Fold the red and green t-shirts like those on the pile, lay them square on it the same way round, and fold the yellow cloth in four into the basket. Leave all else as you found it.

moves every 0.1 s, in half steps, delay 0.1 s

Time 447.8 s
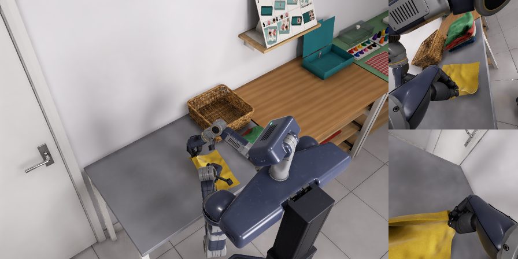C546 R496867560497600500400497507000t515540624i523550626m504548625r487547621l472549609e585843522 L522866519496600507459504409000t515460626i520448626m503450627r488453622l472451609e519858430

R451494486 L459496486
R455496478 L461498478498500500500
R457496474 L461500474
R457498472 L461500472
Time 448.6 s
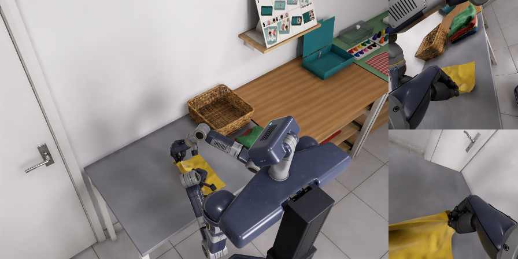C546 R476866550496600500400496507000t515540624i523550626m504548625r487547621l472549609e572837523 L504866509496600506459504409000t515460626i520448626m503450627r488453622l472451609e519858427

R459498470 L459500470
R459498470 L459498470
R461498470 L459498470
R467498473 L465500473
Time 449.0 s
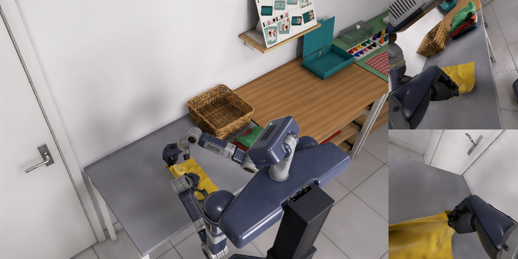C546 R466866543496600500400497507000t515540624i523550626m504548625r487547621l472549609e566834521 L495866503496600506459504409000t515460626i520448626m503450627r488453622l472451609e519858426

R471496477 L471500477
R481498483 L479500481
R490500490 L488498490
R496498496 L496498496
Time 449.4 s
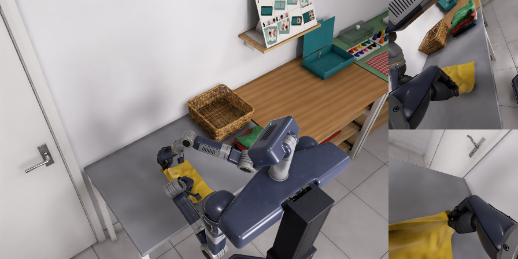C546 R461866540496600500400496507000t515540624i523550626m504548625r487547621l472549609e563832520 L489866499496600506459504409000t515460626i520448626m503450627r488453622l472451609e518858426

hold
hold
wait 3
R504498500
L504498498
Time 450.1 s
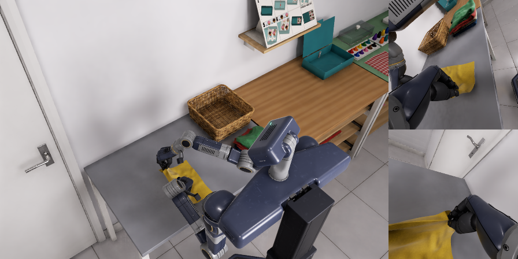C546 R461866540496600500400496507000t515540624i523550626m504548625r487547621l472549609e562832520 L489866499496600505459503409000t515460626i520448626m503450627r488453622l472451609e518858427

hold
R504498498
L502500500
hold
